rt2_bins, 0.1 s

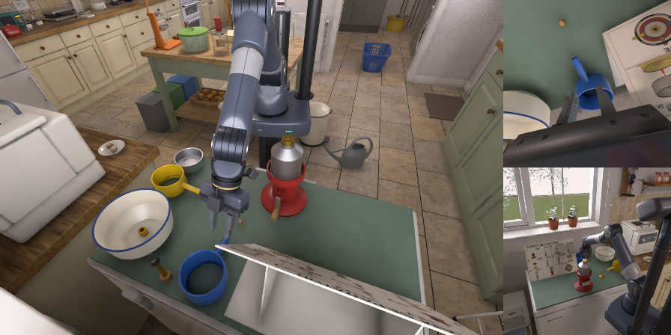R 690 -82 132, 36 -15 -92, 38 92 0, 36. Base. Camera 991 58 645, -71 -12 -69, -12 99 -5

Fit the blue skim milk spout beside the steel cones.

0 131 125 122 128 127 135 172 128 128 128
